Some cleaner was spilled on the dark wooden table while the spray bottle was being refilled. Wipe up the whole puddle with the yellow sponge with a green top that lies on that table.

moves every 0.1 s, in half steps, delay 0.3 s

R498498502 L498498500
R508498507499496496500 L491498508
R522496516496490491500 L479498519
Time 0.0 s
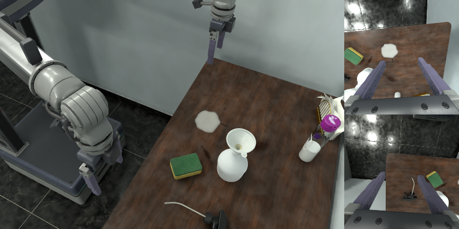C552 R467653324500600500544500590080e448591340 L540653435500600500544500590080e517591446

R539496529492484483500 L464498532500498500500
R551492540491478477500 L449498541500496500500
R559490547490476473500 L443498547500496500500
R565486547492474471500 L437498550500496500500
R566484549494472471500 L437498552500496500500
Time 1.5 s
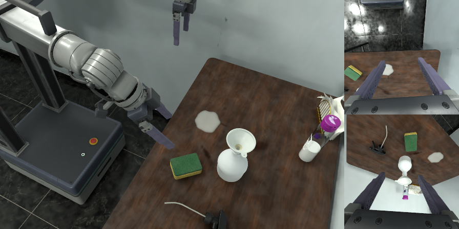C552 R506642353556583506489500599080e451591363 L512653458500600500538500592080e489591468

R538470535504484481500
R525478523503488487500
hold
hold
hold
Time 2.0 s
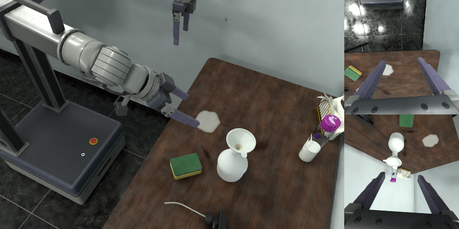C552 R518635362567571519473500596080e454591364 L512653458500600500538500592080e489591468

hold
hold
hold
R496498501
hold
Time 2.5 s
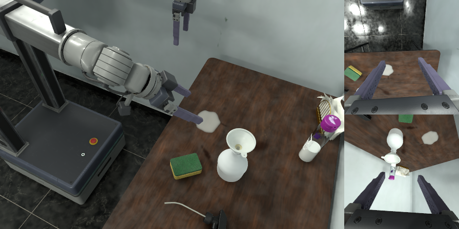C552 R518635362568571520472500596080e454591363 L512653458500600500538500592080e489591468

hold
hold
hold
R500502500 L498502500
R500510500e500514500 L498512500e500514500
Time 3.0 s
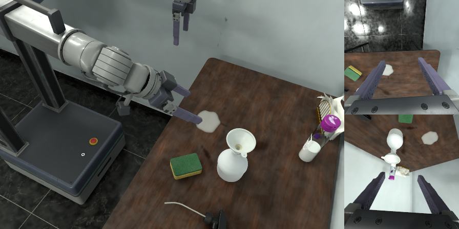C552 R518635362568571520472500596080e454591363 L512653458500600500538500592080e489591468

R498522500e500524500 L498522500e500524500
R498532500e500534500 L498532500e500534500
R498540500e500542500 L498540502e500542500
R500550500e502546502 L498550502e500546500
R500558500e506550501 L500558500e502550500
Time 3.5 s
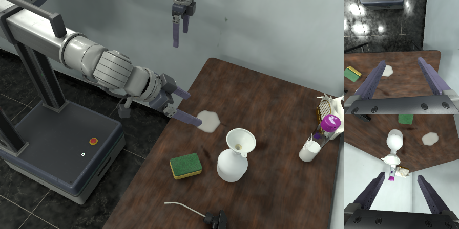C552 R518639362568571520472500596080e454594363 L512657458500600500538500592080e489594468

R498562502e507550503 L500564500e502550500
R498558502e502550502 L500560500e502550500
R498556502e502550502 L498562500e500550500
R500556500e502550500 L498562500e500550500
R500556500e502550500 L498562500e500550500
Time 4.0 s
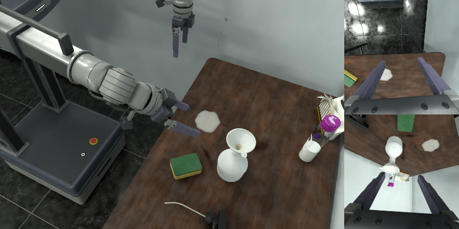C552 R518652362567572519472500596080e455606364 L512669458500600500538500592080e489606468

R498556500e500550500 L500562500e500550500
R498554500e500550500 L500562500e500550500
R498554500e500550500 L498562500e500550500
R500554500e500550500 L498562500e500550500
R498554500e502550500 L498562500e500550500
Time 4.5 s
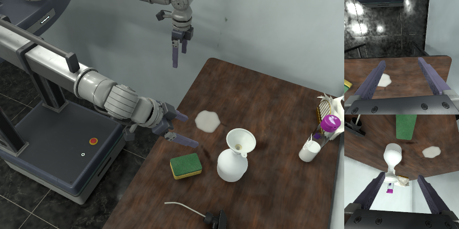C552 R518664362567572519472500596080e455619364 L512682458500600500538500592080e489619468

R498554500e500550500 L500562502e502550500
R498554500e500550500 L500560502e500550500
R500554500e502550500 L500560500e500550500
R500556500e502550500 L498562500e500550500
R500556500e502550502 L498562500e500550500
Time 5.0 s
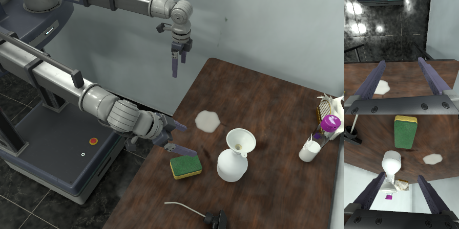C552 R518677362567572519472500596080e455631364 L512694459500600500538500592080e489631468

R498554500e500550500 L498560500e500550500
R498554500e500550500 L500562500e502550500
R498554500e500550500 L500562500e500550500
R498554500e500550502 L500560500e500550500
R498554502e502550502 L498562500e500550500
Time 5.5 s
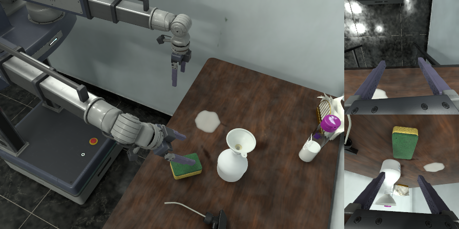C552 R518689362567572519472500596080e455644363 L512707458500600500538500592080e489644468

R500552500e500550500 L498558500e500550500
R500546500e498550498 L498552500e500550500
R500536500e496544499 L500542500e500544500
R498524500e496530501 L500526500e500530500
R498510500e498514500 L500512502e500514500
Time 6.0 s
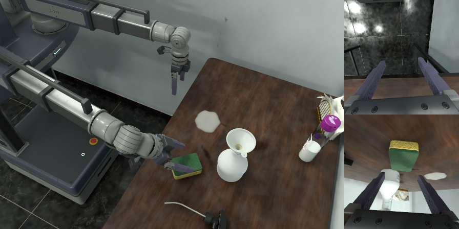C552 R518701362567571520472500596080e455657363 L512719458500600500538500592080e488657468

hold
L498498500
hold
hold
R500506502499500506500
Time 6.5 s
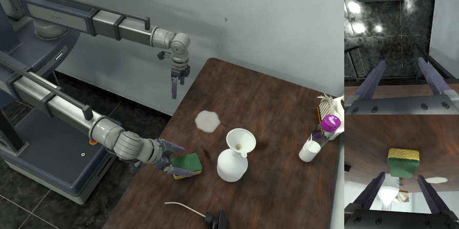C552 R518705362568571520472500596080e454660363 L512723459500600500538500592080e489660468

R500516502497500513500
R502528502494500520500
R502532500491500524494
R502530502493500524500
R500522502494500518500
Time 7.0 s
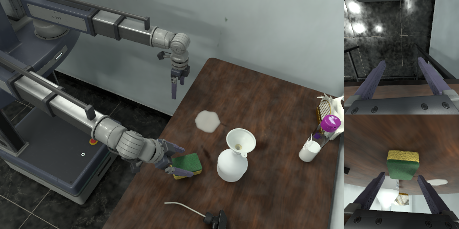C552 R518708362563575519472500596080e457660364 L512723458500600500538500592080e488660468

R498512500496500511500
R498502500499500504494
hold
R500496502500500500494
R500498500
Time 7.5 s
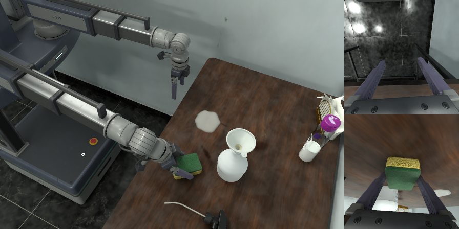C552 R518713362553583515472500596068e463660365 L512723458500600500538500592080e488660468

R500498500500500500494
hold
R498498500500500500494
hold
R498498500500500500494
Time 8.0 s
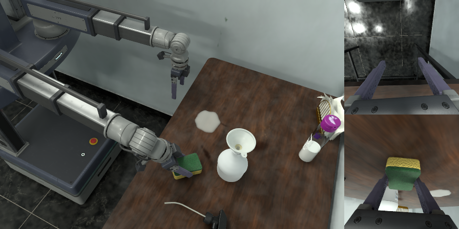C552 R518713362553583516472500596058e464660365 L512723458500600500538500592080e488660468

R500496502500500500497
R503492503501500496497
R506488509503502493500
R510482516504506489500
R518480527503508487500
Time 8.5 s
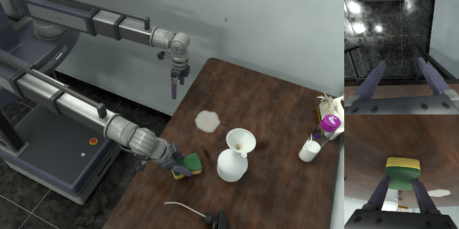C552 R518713363554583516472500596050e463660365 L512723458500600500538500592080e488660468

R532482546502514489500
R547486566500520492500
R555490578501526496500
R561494583502528498500
R561496583500528500500
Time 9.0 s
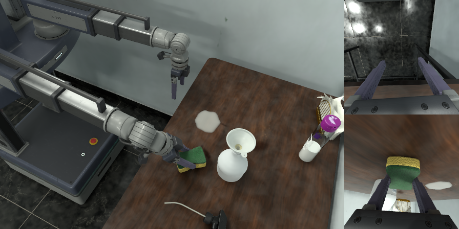C552 R525709371561578512481500598049e464660375 L512723458500600500538500592080e488660468

R561498583500526500500
R555500578500524502500
R551502569501522504500
R543504556499518504500
R531504542499514504500
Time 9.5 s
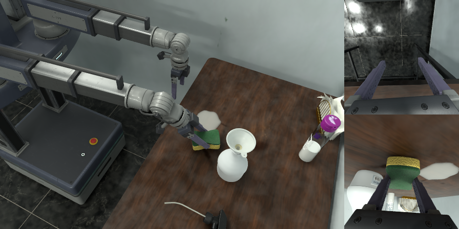C552 R539709390563578499503500600049e476660398 L512723458500600500538500592080e488660468

R518502525501508504500
hold
hold
hold
R498504500501500506500
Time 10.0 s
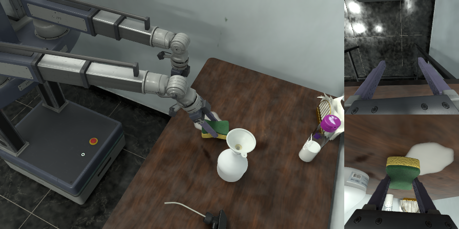C552 R546711399560580492513500599049e484660409 L512723458500600500538500592080e488660468

R498512502501500512500
R501514516501500514500
R505510532501500512500
R505504552
R507502564
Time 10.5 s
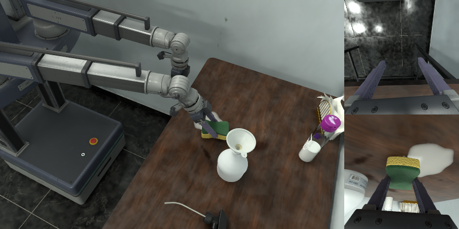C552 R546713400555583493513500599049e487660409 L512723458500600500538500592080e488660468

R508500574
R508498574
R506498576
R500498569
R481498553
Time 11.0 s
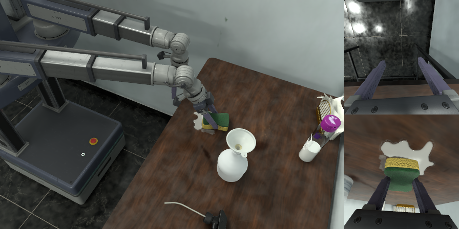C552 R548714414553585492513501599049e490660422 L512723458500600500538500592080e488660468

R456498534
R437498520
R434498506
R447498483
R464498456
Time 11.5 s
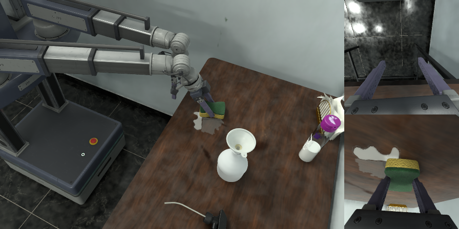C552 R542713425553584493513501599049e484660431 L512723458500600500538500592080e488660468

R478498435 L500498500
R487498427
R490498424
R490498422500500500500
R488496423500498498500
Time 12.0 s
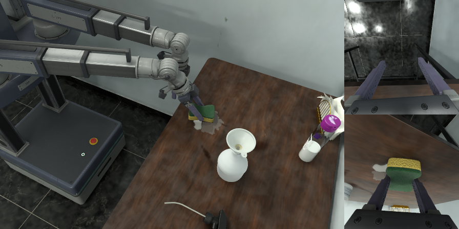C552 R534713416553584493513500599049e476660423 L512723459500600500538500592080e489660468

R486492425499496494500
R483482430497492486500
R477474431498486482500
R471474422498478482500
R467482411499472488500
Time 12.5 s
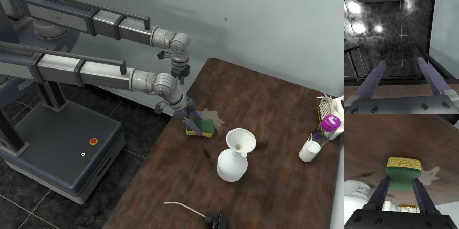C552 R531712399556582494510500599049e472660408 L512723458500600500538500592080e489660468

R464490399499470496500
R464496397500470500500
R465502401500470502500
R468506409499472506500
R476510434498478511500
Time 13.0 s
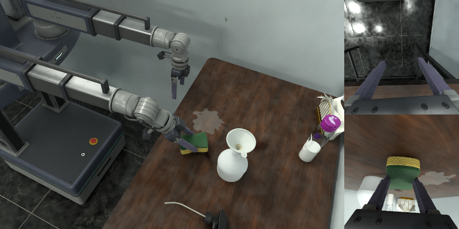C552 R524709378563577507489500599049e461660384 L512723459500600500538500592080e489660468

R485514458497486513500
R492514479496492511500
R495510487496496509500
R496504493497498507500
hold
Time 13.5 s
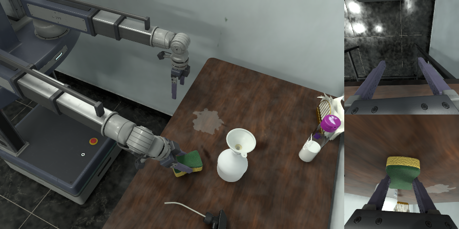C552 R519712363555582516473500596049e462660366 L512723458500600500538500592080e489660468

hold
R500498500
hold
R500498500500500500528
hold
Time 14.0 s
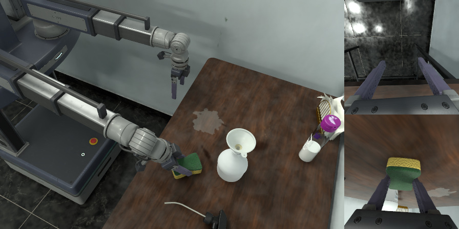C552 R518713362553583516472500596049e463660365 L512723458500600500538500592080e489660468

hold
hold
hold
hold
hold
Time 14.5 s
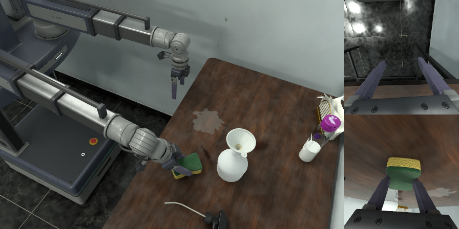C552 R518713362553583516472500596059e464660365 L512723458500600500538500592080e489660468

hold
hold
hold
hold
hold
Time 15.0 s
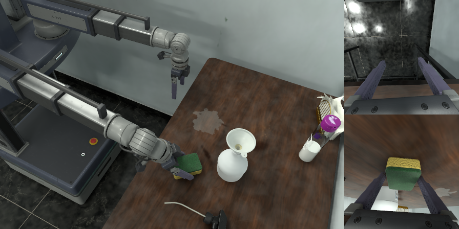C552 R518713362553583516472500596077e464660365 L512723458500600500538500592080e489660468

hold
R500498502
hold
hold
hold
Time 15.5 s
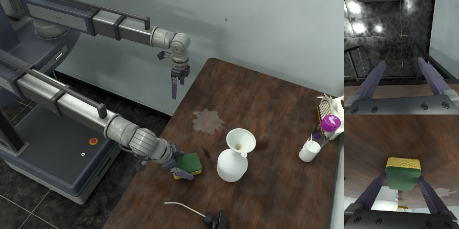C552 R518713362553583516472500596077e464660365 L512723458500600500538500592080e489660468

R498496500 L498496500
R498488500e498490500 L498488500e500490500
R498474500e500476500 L500474500e500476500
R500456500e498462500 L500456500e502462500
R500442500e496452499 L500442500e500452500
